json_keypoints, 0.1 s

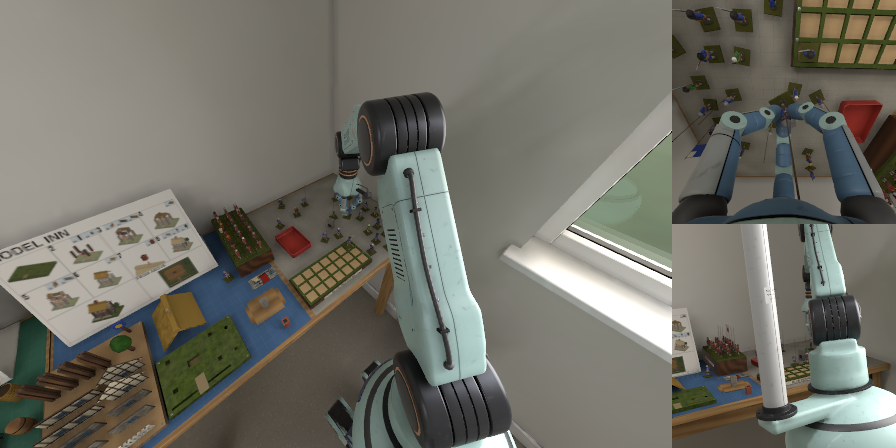R 471 -273 141, -3 1 -100, 49 87 0, 5, tips 0 -11 146, 11 6 147, -7 4 146. Base. Head -41 46. Camera 34 157 698, 53 -46 -72, -65 -76 0
{"arm": {"points": [474.3, -275.1, 261.3, 464.9, -284.2, 141.4, 477.0, -262.4, 141.4], "thumb": [0.0, -10.9, 145.8], "index": [10.9, 6.2, 147.1], "middle": [-7.3, 3.5, 146.0]}, "base": [0.0, 0.0, 0.000], "head": [-0.713, 0.801]}

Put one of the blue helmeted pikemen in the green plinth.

{"arm": {"points": [448.5, -236.3, 261.2, 439.9, -244.9, 141.4, 443.2, -225.2, 141.4], "thumb": [0.0, -5.2, 143.3], "index": [1.9, -1.8, 141.1], "middle": [-0.3, 4.5, 143.0]}, "base": [-0.2, 0.1, 0.000]}
